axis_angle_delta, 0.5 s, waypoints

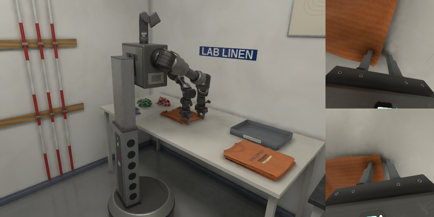R 612 10 20, 30 24 -92, 22 -96 -18, 37. L 416 -24 20, 21 23 -95, 20 -96 -18, 42. Base. Camera -647 -1426 736, 48 81 -32, 86 -51 1

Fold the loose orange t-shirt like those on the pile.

right position: -0.1 0.6 0.0; gripper: 2.4
left position: -0.1 0.6 0.1; rotation: -0.94 0.34 -0.07 0.2; gripper: 2.5
base: 0.0 0.0 0.0
